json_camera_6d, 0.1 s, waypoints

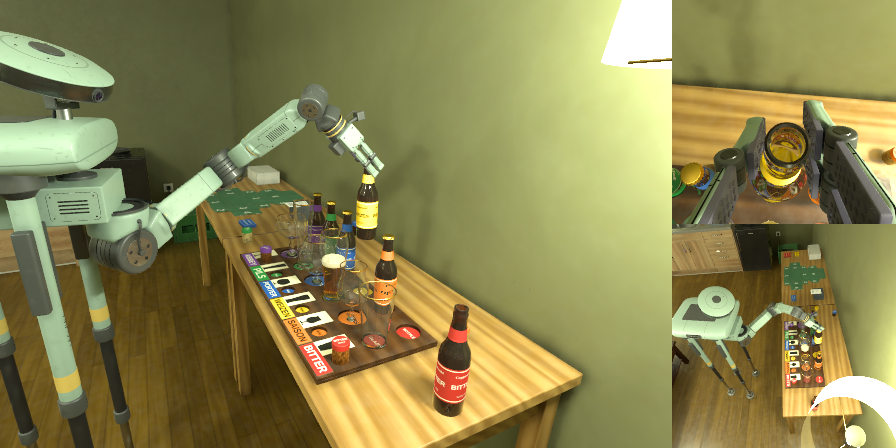R 99 -161 1088, 64 58 51, 48 23 -85, 27. Base. Camera 602, 2 -95 -33
{"arm": {"position": [0.099, -0.161, 1.088], "rotation": [0.605, -0.786, 0.130, 0.477, 0.227, -0.849], "gripper": 0.027}, "base": [0.000, 0.000, 0.000]}

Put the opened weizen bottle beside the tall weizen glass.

{"arm": {"position": [0.099, -0.111, 1.104], "rotation": [0.589, -0.792, 0.159, 0.517, 0.218, -0.828], "gripper": 0.017}, "base": [0.000, 0.000, 0.000]}
